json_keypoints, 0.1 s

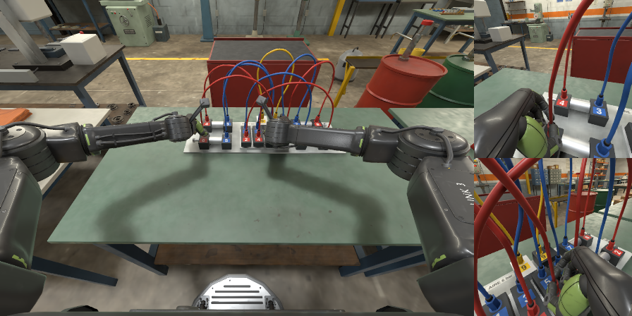R 649 -132 73, 55 30 -78, 56 -83 7, 0, tips 19 36 105, 18 59 108, 6 43 74, -10 40 65, -21 40 59. L 641 130 73, 37 -42 -83, -81 -58 -7, 0, tips 18 -36 105, 19 -58 108, 6 -43 74, -10 -40 66, -22 -39 60. Base. Head 0 49. Camera 100 0 527, 66 0 -75, 0 -100 0
{"right": {"points": [583.5, -168.4, 167.1, 643.4, -124.1, 72.5, 654.6, -140.6, 74.0], "thumb": [18.6, 36.4, 105.2], "index": [18.3, 59.0, 107.7], "middle": [6.3, 43.4, 73.9], "ring": [-9.7, 40.4, 65.2], "little": [-21.2, 39.6, 59.1]}, "left": {"points": [596.6, 180.9, 172.4, 632.9, 124.3, 72.5, 649.2, 135.9, 73.9], "thumb": [18.5, -36.3, 104.8], "index": [18.7, -58.3, 107.5], "middle": [6.3, -43.2, 74.0], "ring": [-9.9, -40.2, 66.1], "little": [-21.5, -38.9, 60.0]}, "base": [0.0, 0.0, 0.000], "head": [0.001, 0.850]}

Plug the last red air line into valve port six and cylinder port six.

{"right": {"points": [582.2, -168.4, 158.7, 641.7, -124.7, 63.6, 653.2, -141.6, 65.2], "thumb": [18.6, 40.4, 104.2], "index": [19.3, 54.0, 105.7], "middle": [6.3, 43.4, 72.9], "ring": [-9.7, 40.4, 64.2], "little": [-21.2, 39.6, 58.1]}, "left": {"points": [596.1, 180.5, 163.9, 632.3, 124.7, 63.6, 648.8, 136.3, 65.0], "thumb": [18.5, -40.3, 103.8], "index": [19.7, -52.3, 105.5], "middle": [6.3, -43.2, 72.0], "ring": [-9.9, -40.2, 64.1], "little": [-21.5, -38.9, 58.0]}}
